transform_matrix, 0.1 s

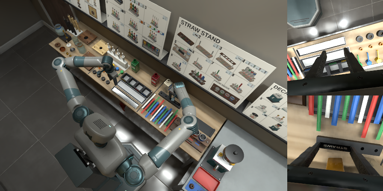R 724 -6 47, 5 0 -100, -12 99 0, 99. L 422 426 198, 0 0 -100, 0 100 0, 55. Base. Camera 72 -335 1488, 30 34 -89, 73 -69 -2
right matrix: -0.992 -0.118 0.053 0.724 -0.118 0.993 0.004 -0.006 -0.053 -0.003 -0.999 0.047; gripper: 0.099
left matrix: -1.000 0.003 0.004 0.422 0.003 1.000 0.000 0.426 -0.004 0.000 -1.000 0.198; gripper: 0.055
base: 0.000 0.000 0.000

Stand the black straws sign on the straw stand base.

right matrix: -0.992 -0.118 0.052 0.724 -0.118 0.993 0.012 -0.007 -0.053 0.006 -0.999 0.050; gripper: 0.089
